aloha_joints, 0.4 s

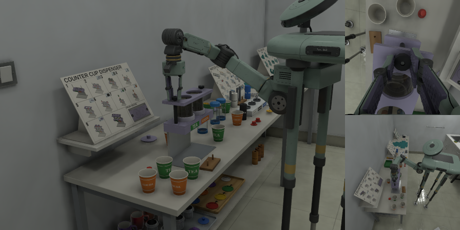R joints -6 120 -74 84 -61 106 -17, 507 410 326, 0 1 -100, 90 43 1, 27. Torso joints 606. Base. Camera -552 1386 682, 71 -64 -29, -68 -73 -4
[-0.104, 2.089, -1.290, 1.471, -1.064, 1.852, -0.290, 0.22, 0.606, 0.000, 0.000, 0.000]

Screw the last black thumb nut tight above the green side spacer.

[-0.095, 2.097, -1.297, 1.475, -1.056, 1.856, 0.601, 0.08, 0.607, 0.000, 0.000, 0.000]
